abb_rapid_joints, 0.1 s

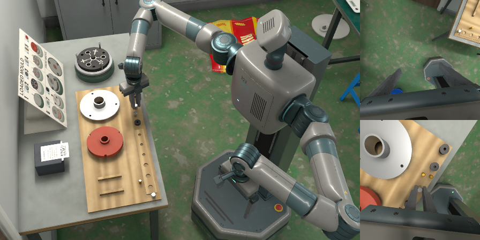R joints 78 83 -90 129 -99 82 -40, 407 -440 46, 0 0 -100, -100 5 0, 16. L joints 105 55 -78 122 -70 106 -110, 470 282 293, 0 0 -100, 0 -100 0, 128. Torso joints 682. Base. Camera 1064 694 1608, -39 -48 -79, -80 60 3
T_ROB_R: MoveAbsJ [78.0,83.0,-90.0,129.4,-98.9,81.7,-40.1], vmax, fine, tool0;
T_ROB_R: g_MoveTo 16.4;
T_ROB_L: MoveAbsJ [104.7,55.4,-77.9,121.9,-69.6,105.7,-109.8], vmax, fine, tool0;
T_ROB_L: g_MoveTo 128.0;
Set_torso [681.6];
Set_base [0.0,0.0,0.0];

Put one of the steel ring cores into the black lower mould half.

T_ROB_R: MoveAbsJ [82.9,84.8,-85.1,129.1,-91.9,88.6,-43.8], vmax, fine, tool0;
T_ROB_R: g_MoveTo 0.3;
